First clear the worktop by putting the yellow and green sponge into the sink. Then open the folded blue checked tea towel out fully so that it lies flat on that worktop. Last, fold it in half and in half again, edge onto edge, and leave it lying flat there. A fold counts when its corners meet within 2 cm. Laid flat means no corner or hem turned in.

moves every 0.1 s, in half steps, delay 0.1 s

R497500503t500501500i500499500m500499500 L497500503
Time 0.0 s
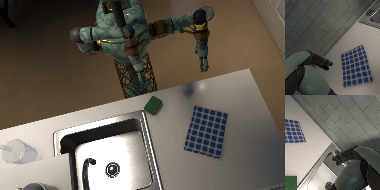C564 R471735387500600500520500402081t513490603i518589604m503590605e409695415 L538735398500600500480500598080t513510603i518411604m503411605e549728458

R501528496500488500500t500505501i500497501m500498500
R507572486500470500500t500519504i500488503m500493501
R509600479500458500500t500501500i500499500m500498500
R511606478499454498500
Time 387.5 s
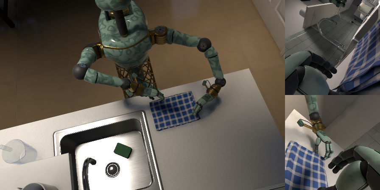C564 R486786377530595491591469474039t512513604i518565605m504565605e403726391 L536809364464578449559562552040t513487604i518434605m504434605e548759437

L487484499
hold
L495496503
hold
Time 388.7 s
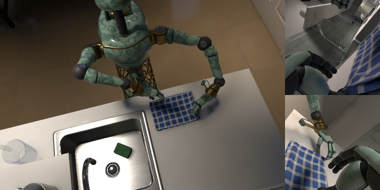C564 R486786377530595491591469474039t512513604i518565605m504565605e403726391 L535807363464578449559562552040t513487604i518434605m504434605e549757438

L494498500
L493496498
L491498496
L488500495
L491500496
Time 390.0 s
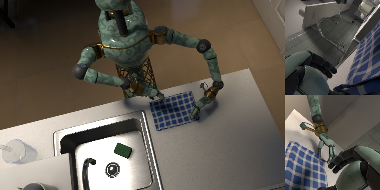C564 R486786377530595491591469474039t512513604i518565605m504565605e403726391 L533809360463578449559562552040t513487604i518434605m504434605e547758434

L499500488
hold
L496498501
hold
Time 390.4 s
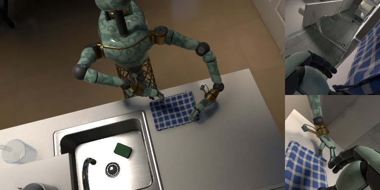C564 R486786377530595491591469474039t512513604i518565605m504565605e403726391 L533809357463578449559562552040t513487604i518434605m504434605e546760431

L497498503
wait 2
L499498496
L501498489
L501498487
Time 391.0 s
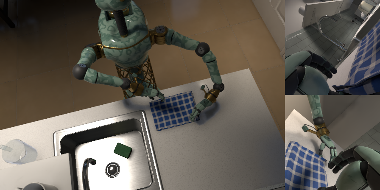C564 R486786377530595491591469474039t512513604i518565605m504565605e403726391 L534809357463578449559562552040t513487604i518434605m504434605e545760431

L501498489
L503500497
L505500503
L507500504
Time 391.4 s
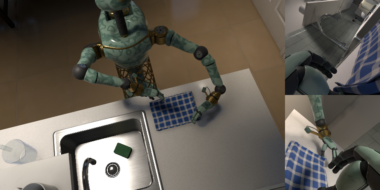C564 R486786377530595491591469474039t512513604i518565605m504565605e403726391 L535809354463578449559562552040t513487604i518434605m504434605e543762427

L505498505
L502498506
hold
hold
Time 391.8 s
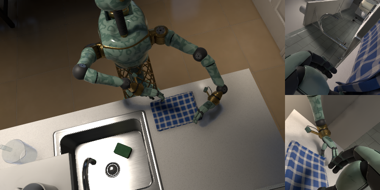C564 R486786377530595491591469474039t512513604i518565605m504565605e403726391 L537809354463578449559562552040t513487604i518434605m504434605e543764426

L495498503
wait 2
L500498506
L502498508t499501500
L504498507
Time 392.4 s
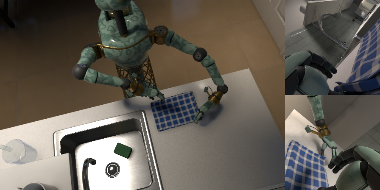C564 R486786377530595491591469474039t512513604i518565605m504565605e403726391 L538809354464578449559562552039t513487604i518434605m504434605e543764426

L504498507
L502498508
L502498506
L500498506
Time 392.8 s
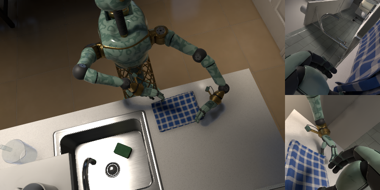C564 R486786377530595491591469474039t512513604i518565605m504565605e403726391 L540809355463578449559562552039t512487604i518434606m504434605e542765426

L495498505
Lt500501501
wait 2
Lt500502500
hold
L495494505
L497492505
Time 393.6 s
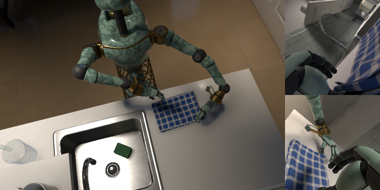C564 R486786377530595491591469474039t512513604i518565605m504565605e403726391 L540809355464578449559562552039t512486605i518434605m504434605e542766426

L500494506t501501500
L502496508
L505496509t500499500
L500496508
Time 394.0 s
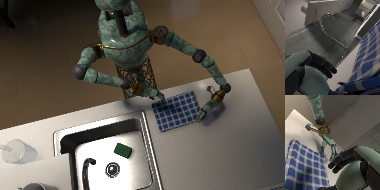C564 R486786377530595491591469474039t512513604i518565605m504565605e403726391 L542809355463578449559562552041t513488605i518434605m504434605e542766425

L496496507
L493498506
L493498506
hold
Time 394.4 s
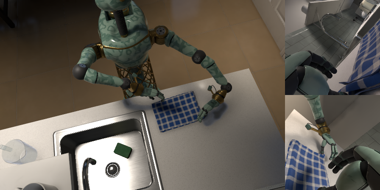C564 R486786377530595491591469474039t512513604i518565605m504565605e403726391 L543809355464578449559562552040t512487605i518434605m504434605e541767425

hold
L498496509
L504496514
L505498517
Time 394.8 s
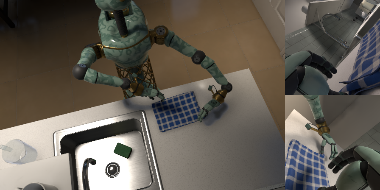C564 R486786377530595491591469474039t512513604i518565605m504565605e403726391 L544809356463578449559562552040t512487605i518434605m504434605e541768425

L505496519
L508494523
L507494525
L501494518
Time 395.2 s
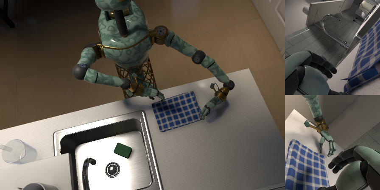C564 R486786377530595491591469474039t512513604i518565605m504565605e403726391 L547809359463578449559562552040t512487605i518434606m504434605e541769426

hold
L491496506
hold
hold
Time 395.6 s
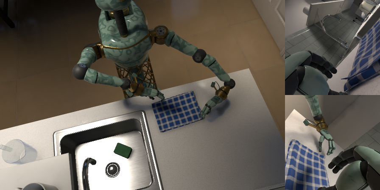C564 R486786377530595491591469474039t512513604i518565605m504565605e403726391 L547808360463578449559562552040t512487605i518434605m504434605e542768427

hold
hold
L485502504504498484500
L474506505508498469500
L470506506507500465500
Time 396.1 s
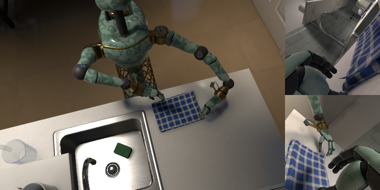C564 R486786377530595491591469474039t512513604i518565605m504565605e403726391 L546809360470582450563556554040t512487605i518434605m504434605e544764429

L472508505508502467500
L480506503505500480500
L486502502502500493500
hold
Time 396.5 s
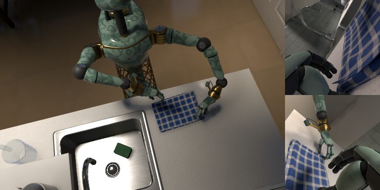C564 R486786377530595491591469474039t512513604i518565605m504565605e403726391 L543811360487588454573540556040t511487605i518434605m504434605e547754434

Lt502500500
hold
hold
L494502502498500501500
L494504502
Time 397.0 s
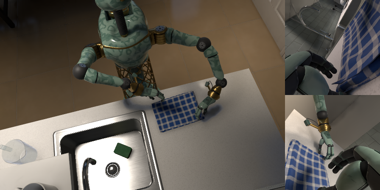C564 R486786377530595491591469474039t512513604i518565605m504565605e403726391 L543811360487588455573540556039t512486605i518434606m504434605e547754434

L492504502t502501500
L492502500501500504500
L494500502498500517500t504501500
L497496503494500531500t504501500
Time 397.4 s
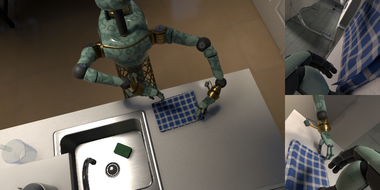C564 R486786377530595491591469474039t512513604i518565605m504565605e403726391 L542811360485588454572542555040t511487604i518434605m504434605e547755433

L499490502491500536500
L499486504491500536500t503502500
L498482507492500533500t500501500
L496482507495500526500t499500500
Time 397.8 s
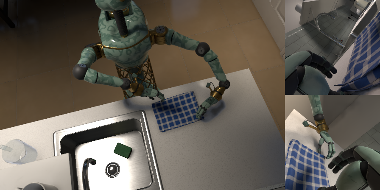C564 R486786377530595491591469474039t512513604i518565605m504565605e403726391 L542809360466580450561559553040t515487604i518434605m504434605e546761431

L495488505496500516500t498499500
hold
hold
hold
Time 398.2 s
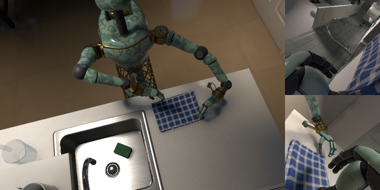C564 R486786377530595491591469474039t512513604i518565605m504565605e403726391 L542807360456573448552568551040t513487604i518434605m504434605e544766429

hold
hold
L491498505
hold
L493496506
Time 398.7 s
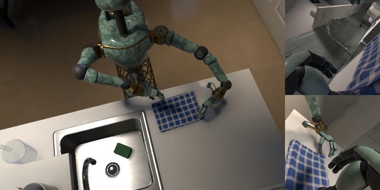C564 R486786377530595491591469474039t512513604i518565605m504565605e403726391 L542807360456573448552568551040t513487604i518434605m504434605e544765430

hold
hold
L490488501503500489500
L482480494506500478500
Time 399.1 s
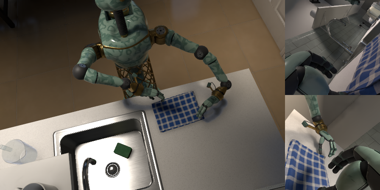C564 R486786377530595491591469474039t512513604i518565605m504565605e403726391 L542807360457574448553567551040t513487604i518434605m504434605e545765430

L467480486505500472500
L459486480504500470500
L459502480506500467500
L465518485506500469500
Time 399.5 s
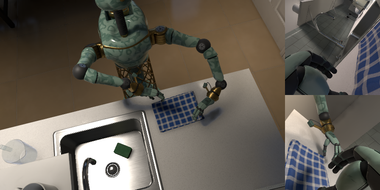C564 R486786377530595491591469474039t512513604i518565605m504565605e403726391 L536804356474583451566552554040t513487604i518434605m504434605e546755432

L477522492504500482500
L489520499
L495518503
L497512503
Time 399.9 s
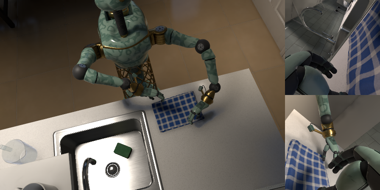C564 R486786377530595491591469474039t512513604i518565605m504565605e403726391 L532809354484587454572543555040t513487604i518434605m504434605e545752430

L497508503
L495508503
hold
Lt502503501
